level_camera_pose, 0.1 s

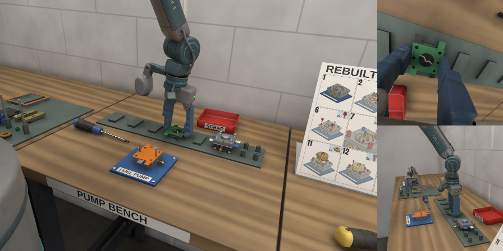R -37 349 705, -10 99 5, -92 -11 37, 55. Base. Camera 372, 3 43 90, 100 -7 0
R491587426490599505408489537055 B500500500

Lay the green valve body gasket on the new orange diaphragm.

R491587426490599505408489537054
